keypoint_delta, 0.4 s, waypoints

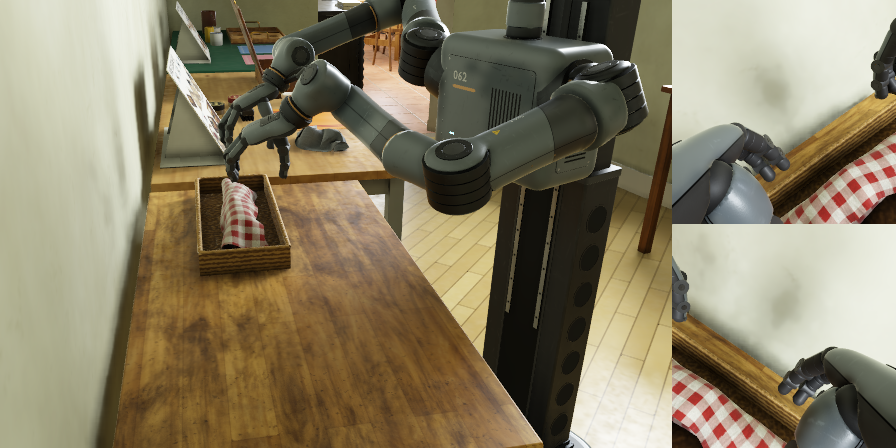R -187 416 1403, -2 98 -19, -95 -8 -29, 76, tips 17 1 123, 28 93 125, 6 93 124, -17 93 121. L -145 415 1216, -10 98 18, 99 9 8, 76, tips 17 0 123, 28 -93 125, 6 -93 125, -17 -93 121. Base. Camera 578, 0 40 92, 100 -1 0

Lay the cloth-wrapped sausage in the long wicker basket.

done
